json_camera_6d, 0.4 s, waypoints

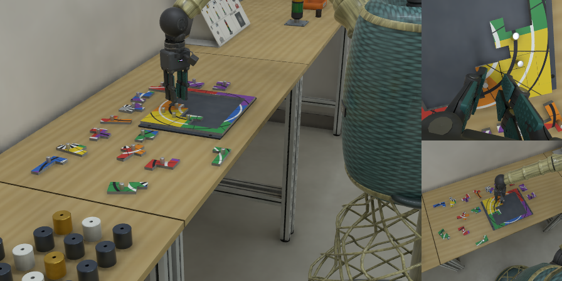R -108 -146 1906, 1 91 42, -80 26 -55, 27. Base. Camera 747, -1 -90 -43
{"arm": {"position": [-0.108, -0.146, 1.906], "rotation": [0.604, 0.328, -0.726, -0.797, 0.258, -0.546], "gripper": 0.027}, "base": [0.000, 0.000, 0.000]}

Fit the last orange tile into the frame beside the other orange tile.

{"arm": {"position": [-0.257, -0.121, 1.852], "rotation": [0.355, 0.389, -0.850, -0.935, 0.157, -0.318], "gripper": 0.027}, "base": [0.000, 0.000, 0.000]}
